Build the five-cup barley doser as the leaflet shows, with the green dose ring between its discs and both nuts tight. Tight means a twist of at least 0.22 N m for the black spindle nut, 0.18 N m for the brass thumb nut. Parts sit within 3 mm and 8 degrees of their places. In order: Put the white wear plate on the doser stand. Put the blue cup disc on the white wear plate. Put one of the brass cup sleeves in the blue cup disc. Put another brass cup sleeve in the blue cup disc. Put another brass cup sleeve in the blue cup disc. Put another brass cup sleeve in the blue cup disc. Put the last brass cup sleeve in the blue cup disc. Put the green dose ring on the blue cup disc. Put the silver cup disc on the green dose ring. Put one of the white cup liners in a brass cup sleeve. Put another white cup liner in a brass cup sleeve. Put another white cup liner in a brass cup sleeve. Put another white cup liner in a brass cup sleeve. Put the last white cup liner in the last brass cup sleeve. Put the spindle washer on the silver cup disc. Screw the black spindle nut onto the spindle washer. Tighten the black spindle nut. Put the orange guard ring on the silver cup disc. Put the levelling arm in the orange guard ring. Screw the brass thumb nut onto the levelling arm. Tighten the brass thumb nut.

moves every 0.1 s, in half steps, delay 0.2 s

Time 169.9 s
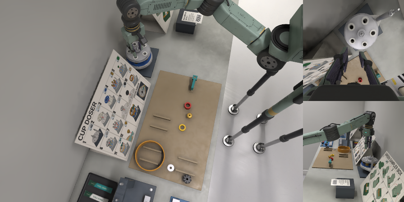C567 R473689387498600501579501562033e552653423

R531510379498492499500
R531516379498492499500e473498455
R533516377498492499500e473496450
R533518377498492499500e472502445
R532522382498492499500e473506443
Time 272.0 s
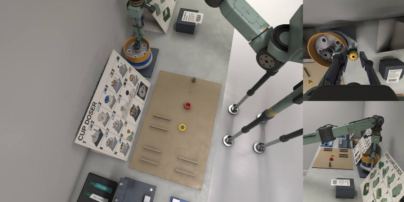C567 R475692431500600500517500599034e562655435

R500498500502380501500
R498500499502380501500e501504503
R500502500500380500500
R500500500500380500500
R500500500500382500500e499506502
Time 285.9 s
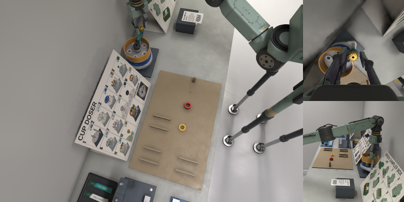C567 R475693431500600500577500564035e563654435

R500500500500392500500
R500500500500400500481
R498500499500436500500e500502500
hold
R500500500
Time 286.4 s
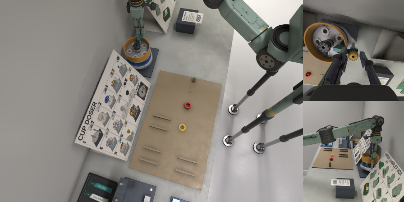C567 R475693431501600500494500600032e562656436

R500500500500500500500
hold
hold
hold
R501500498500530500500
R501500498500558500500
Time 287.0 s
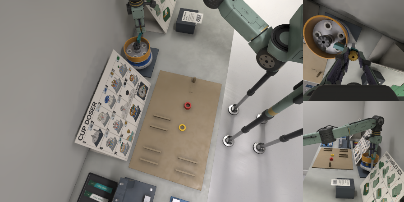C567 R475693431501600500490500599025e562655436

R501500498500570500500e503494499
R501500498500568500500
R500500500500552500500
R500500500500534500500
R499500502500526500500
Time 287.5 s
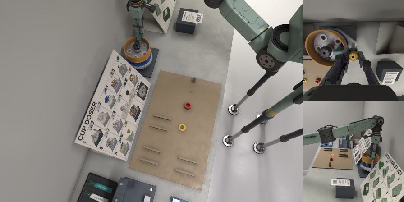C567 R475693431501600500535500594026e562655436

R500500500500496500500
R500500500500488500500
hold
hold
hold
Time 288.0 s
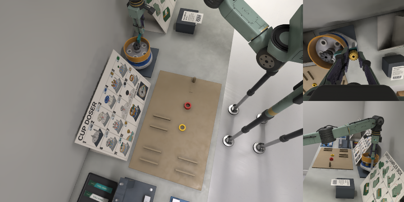C567 R476693430501600500546500589025e562655436

R500500500500510500500
R500500500500522500500
R500500500500528500500
R500500500500528500500
R500500500500530500500e501492498
R500500500500528500500
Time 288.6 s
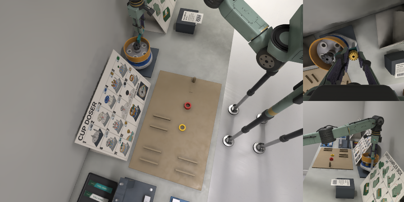C567 R476693430501600500556500583026e562655436

R500500500500518500500
hold
hold
R501500498500510500500
R499500497500520500500
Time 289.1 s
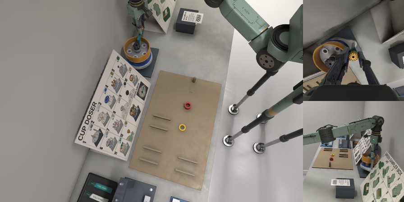C567 R475693431500600499570500572025e563654436

R499500497500524500500
R499500497500524500500
hold
R499500497500506500500
hold
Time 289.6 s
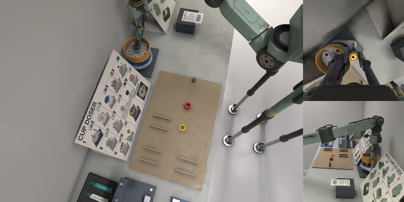C567 R475693431500600500581500559025e563654436

hold
R499500497498510499500
R499500497498520499500
R499500497500524500500
R498500499500524500500
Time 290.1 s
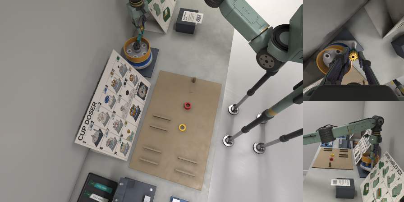C567 R475693431501600499584500554025e562654435

hold
R498500499499506502500
Re504492501
hold
hold
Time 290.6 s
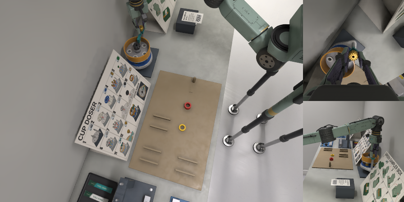C567 R475693430501600499591500542025e563654435

R498500499500500500510
hold
R500500500
hold
R502500501500492500500
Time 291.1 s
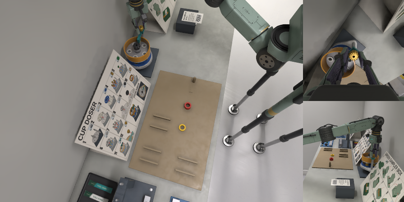C567 R475693430501600499591500542032e562653435

R500500500500456500500
R499500502500416500500
R499500502500396500500e497506501
R500500500500392500500
R500500500500394500500
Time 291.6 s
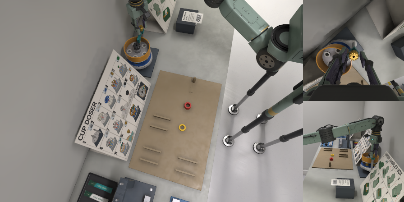C567 R475693430501600499573500568035e562655435

R499502502500400500481e498504499
R499500502500438500500
R500498500
hold
R499500497500500500500
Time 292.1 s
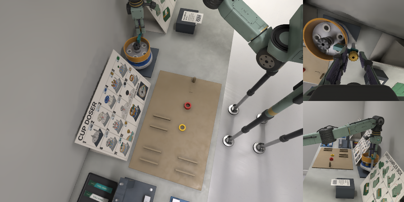C567 R475693431501600500495500600030e562656435

hold
hold
hold
R501500498500528500500
R501500498500558500500
R499500497500570500500
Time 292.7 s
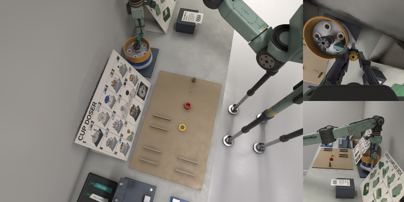C567 R475693431501600500495500600025e562656435

R499500497500568500500e503494499
R498500499500554500500
R498500499499536502500
R497500501499526502500
R500500500500496500500
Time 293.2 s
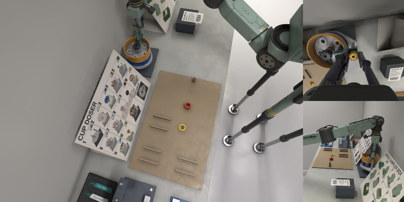C567 R476693430501600500547499588025e562655435

hold
hold
hold
hold
R500500500500512500500
R498500499500522500500
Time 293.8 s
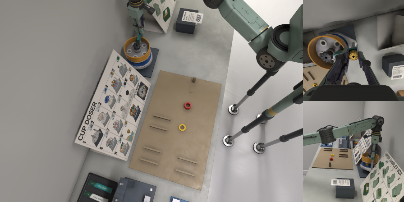C567 R476693430501600500547500588025e562655436

R500500500500528500500
R500500500500530500500
R500500500500530500500
R498500499500528500500e499492497
R500500500500516500500
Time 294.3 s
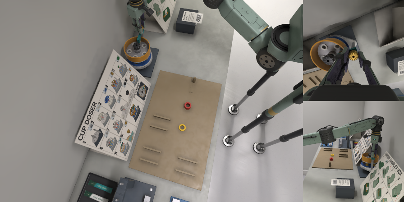C567 R476693430501600499561500579026e562655436

hold
hold
R499500497501510498500
R499500497501520498500
R499500497500524500500
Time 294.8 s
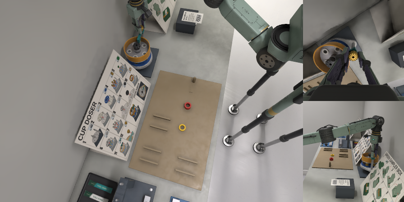C567 R475693431501600499572500570025e562654435

R499500497500524500500
R499500497500516500500
hold
hold
R499500497500510500500
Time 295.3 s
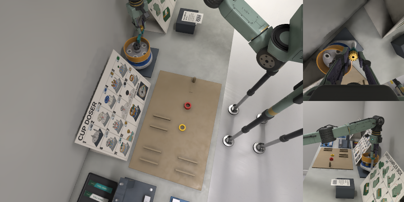C567 R475693431501600500583499556025e562654435

R499500497500520500500
R499500497500524500500
R499500497500524500500
R499500497500516500500
hold
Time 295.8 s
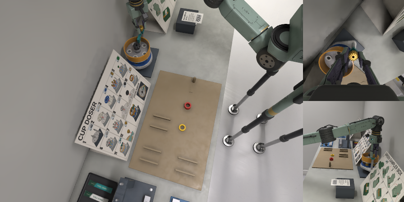C567 R475693431501600500589499545025e562654435

hold
R500500500500500500510
hold
hold
R500500500
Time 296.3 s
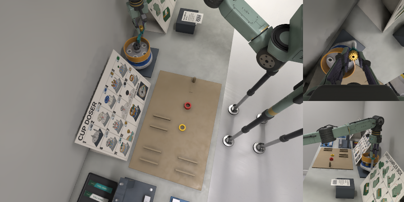C567 R475693430501600500591499541026e562654435

R500500500500492500500e501494498
R500500500500456500500e501496498
R499500502500416500500
R499500502500398500500
R500500500498394499500e496506499
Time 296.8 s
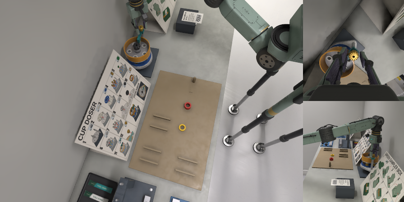C567 R475693430501600500580499560035e562655435

R500500500500392500500
R500500500500400500481
R499502502500438500500e500502500
R500500500500478500500
hold
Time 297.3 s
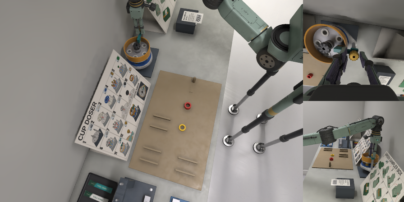C567 R475693431501600500500500600031e561656435

R501498498
hold
hold
hold
R501498498500530500500
R501498498500558500500
